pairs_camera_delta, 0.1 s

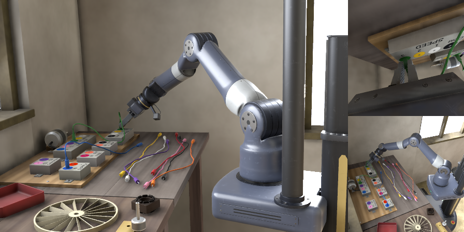R -212 33 1822, -69 68 27, -20 19 -96, 11. Base. Camera 458, -4 -98 -20

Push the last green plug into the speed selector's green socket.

position x=+0 y=+0 z=+0 rotation rx=+0.0 ry=+0.0 rz=+0.0 grip=+13 | base forward=+0 left=+0 turn_left=+0.0
